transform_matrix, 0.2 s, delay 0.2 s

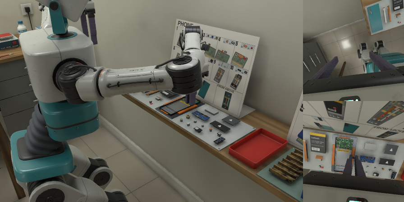R 471 -200 42, 0 0 -100, 17 -99 0, 10. L 235 281 218, 0 0 -100, 0 -100 0, 128. Base. Camera -88 -1009 569, 38 79 -47, 89 -45 -4
right matrix: 0.986 0.167 -0.005 0.471 0.167 -0.986 -0.002 -0.200 -0.005 0.001 -1.000 0.042; gripper: 0.010
left matrix: 1.000 0.000 0.000 0.235 0.000 -1.000 0.001 0.281 0.000 -0.001 -1.000 0.218; gripper: 0.128
base: 0.000 0.000 0.000

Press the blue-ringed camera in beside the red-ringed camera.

right matrix: 0.986 0.166 0.001 0.500 0.166 -0.986 0.001 -0.127 0.001 -0.001 -1.000 0.036; gripper: 0.008
left matrix: 1.000 0.000 0.000 0.235 0.000 -1.000 0.000 0.281 0.000 0.000 -1.000 0.218
